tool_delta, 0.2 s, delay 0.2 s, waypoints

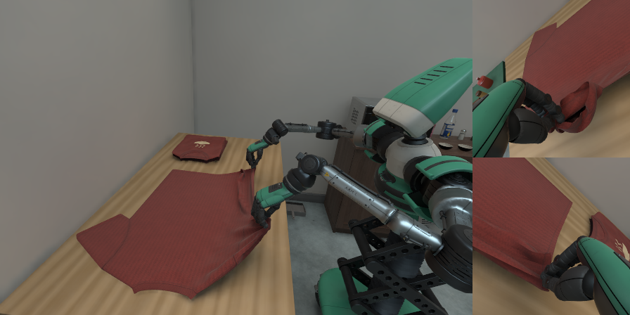R 110 544 1096, 0 100 1, -99 0 13, 0, tips 16 45 124, 22 52 126, 6 50 125, -13 47 122, -28 49 109. L 111 472 600, 1 100 1, 99 -1 -12, 0, tips 15 -56 118, 27 -49 124, 4 -58 126, -13 -48 122, -28 -51 109. Base. Camera 1434, 2 42 91, 100 -4 0

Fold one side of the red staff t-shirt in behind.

R498485515500500501501t505535479i496476489m499489494r500501500l500501500 L504539540499499500500t505481489i492513493m501514493r500500500l500500500 B500500500
